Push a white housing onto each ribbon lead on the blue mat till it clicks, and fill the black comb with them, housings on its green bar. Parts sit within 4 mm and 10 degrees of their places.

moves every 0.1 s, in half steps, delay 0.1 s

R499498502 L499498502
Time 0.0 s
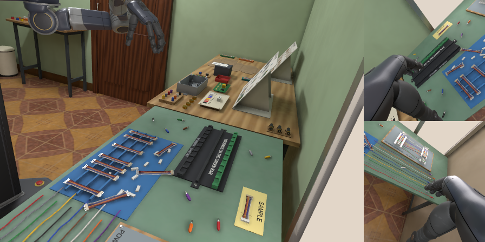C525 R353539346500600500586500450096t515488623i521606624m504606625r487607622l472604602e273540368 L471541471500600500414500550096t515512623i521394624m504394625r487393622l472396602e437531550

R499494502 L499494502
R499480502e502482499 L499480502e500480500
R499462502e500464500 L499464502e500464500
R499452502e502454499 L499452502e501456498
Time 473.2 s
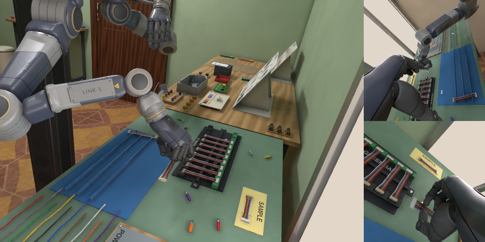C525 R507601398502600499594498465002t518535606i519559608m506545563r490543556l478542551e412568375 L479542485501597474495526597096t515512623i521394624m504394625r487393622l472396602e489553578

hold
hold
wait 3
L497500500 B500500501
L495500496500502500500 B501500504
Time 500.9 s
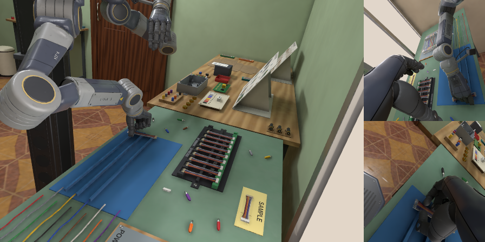C525 R470620460500600501520499598003t517534606i518560608m507543574r490540566l479539560e431553367 L479542485501597474496526597096t515512623i521394624m504394625r487393622l472396602e488553578

R499502502t502514492i503486492m500500497r500500497l500500497
Rt502519489i504482488m500500497l501500497
Ri504483489m500500497r500500497
Rt502517490i504483490m500500497r500500497l501501498
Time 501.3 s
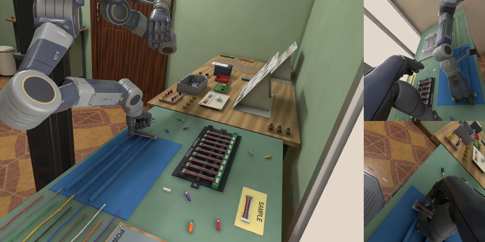C525 R470620460500600501520499598002t518534606i518559607m507543571r490540563l479539557e431553367 L479542485501597474496526597096t515512623i521394624m504394625r487393622l472396602e488553578

Rt502516491i504484491m500500497l500500498
R497498500i503485491m500500497r500500497l500500498
R497492500t501514492i503486492m500500497r500501497l500500498
R499486502t501512493i502488493m500500497l500501498
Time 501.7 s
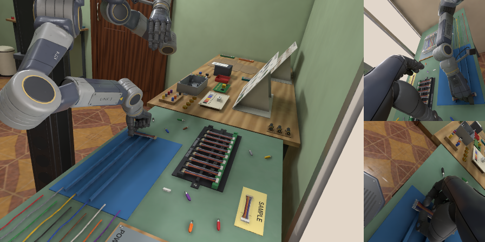C525 R470619460500600501520499598002t518534607i519559608m507543567r490540559l479540554e431553367 L479542485501597474496526597096t515512623i521394624m504394625r487393622l472396602e488553578

R499482502t500507496i501492496m500500497r500501497l500501498
R499488502t500505497i501495497m500500497l500501498
Rm500501498r500501498l500501498
Rt500504498i501496498
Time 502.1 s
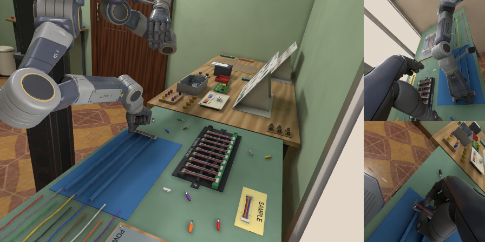C525 R470617460500600501520499598003t518533607i518558608m507544563r490541556l478541552e431552366 L479542485501597474496526597096t515512623i521394624m504394625r487393622l472396602e488553578

Rm500501499r499502500
R497496500
R497488500
R499478502
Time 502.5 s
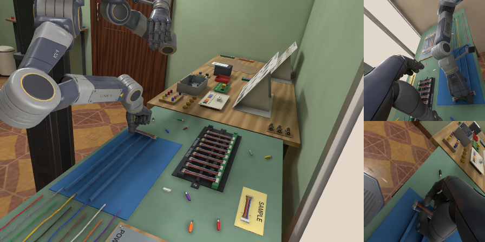C525 R470616460500600501520499598003t518533607i519558608m507545562r490543556l478542551e431552366 L479542485501597474496526597096t515512623i521394624m504394625r487393622l472396602e488553578

R499470502
R500464497500502500500
R506458481500512500500
R513454463500524500500
